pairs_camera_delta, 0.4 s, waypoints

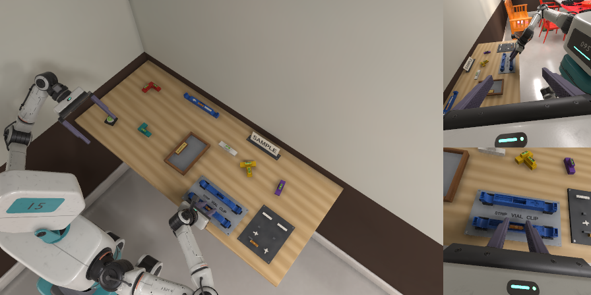R -56 265 1442, 39 -3 92, 78 55 -31, 42. L -474 -75 1276, 71 68 20, -57 72 -40, 128. Base. Camera 1439, -2 -48 -88

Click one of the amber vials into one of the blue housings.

R: position x=+0 y=-5 z=-3 rotation rx=+0.0 ry=-2.8 rz=-6.0 grip=-29 | L: position x=+0 y=+0 z=+0 | base forward=+1 left=+0 turn_left=+0.0
